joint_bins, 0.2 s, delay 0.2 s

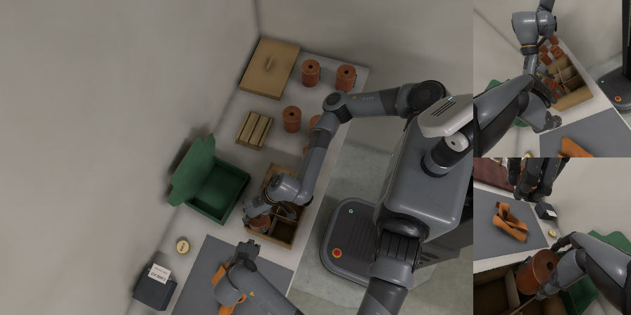R joints 58 11 -72 97 26 -72 56, 480 216 176, 3 1 -100, 77 63 3, 53, tips 17 -2 125, 27 90 126, 6 45 63, -14 43 56. L joints -9 82 13 114 117 -79 -62, 428 365 244, 0 -1 -100, -17 99 -1, 26, tips 16 -25 124, 25 -68 125, 6 -68 125, -13 -40 67. Torso joints 723. Base. Camera 255 445 1468, 27 -29 -92, -91 -39 -14

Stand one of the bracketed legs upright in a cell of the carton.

119 130 121 127 114 138 133 98 128 128 128 128 128 128 128 128 128 128 128 128 128 128 128 128 128 128 128 70 128 128 128 128 128 128 128 128 128 128 128 128 128 128 128 128
